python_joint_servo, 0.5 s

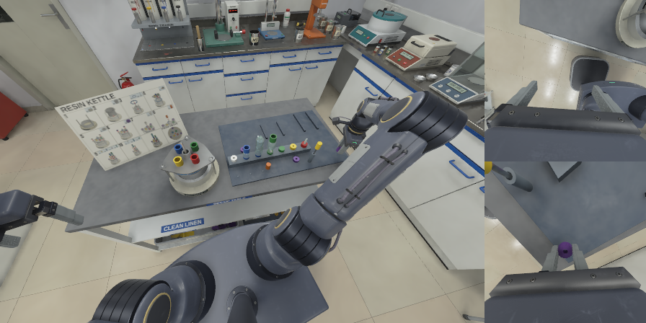R joints 61 27 7 77 -17 61 -101, 313 -639 70, 0 -1 -100, 79 -61 1, 26. L joints -22 -19 -20 105 -26 93 2, 271 339 287, 0 0 -100, 0 -100 0, 110. Torso joints 485. Base. Head -22 55. Camera 38 -28 658, 53 -21 -82, -37 -93 0
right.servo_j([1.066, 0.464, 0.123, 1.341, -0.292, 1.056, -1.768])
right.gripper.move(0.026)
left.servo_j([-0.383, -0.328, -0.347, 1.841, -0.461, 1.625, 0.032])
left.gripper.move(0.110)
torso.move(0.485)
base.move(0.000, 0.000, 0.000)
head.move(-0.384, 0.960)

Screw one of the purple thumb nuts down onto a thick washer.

right.servo_j([0.964, 0.217, 0.215, 1.510, -0.326, 1.184, -1.942])
right.gripper.move(0.000)
